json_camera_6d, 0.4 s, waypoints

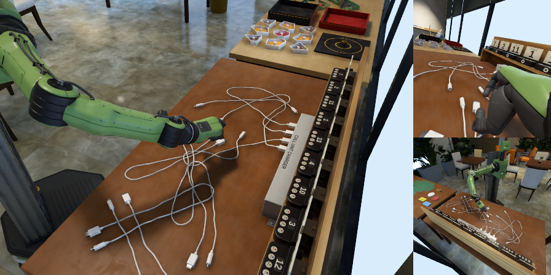R 14 -5 1052, 13 36 93, 88 -47 5, 14, tips 17 26 107, 17 68 108, 7 44 74, -10 40 66. Base. Camera 1536, 1 -76 -65
{"arm": {"position": [0.014, -0.005, 1.052], "rotation": [-0.452, -0.809, 0.376, 0.882, -0.468, 0.053], "gripper": 0.014, "thumb": [0.017, 0.026, 0.107], "index": [0.017, 0.068, 0.108], "middle": [0.007, 0.044, 0.074], "ring": [-0.010, 0.040, 0.066]}, "base": [0.000, 0.000, 0.000]}

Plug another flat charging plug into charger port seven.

{"arm": {"position": [-0.043, -0.010, 1.054], "rotation": [-0.584, -0.776, 0.239, 0.754, -0.409, 0.514], "gripper": 0.014, "thumb": [0.017, 0.027, 0.107], "index": [0.017, 0.068, 0.108], "middle": [0.007, 0.044, 0.075], "ring": [-0.010, 0.040, 0.066]}, "base": [0.000, 0.000, 0.000]}
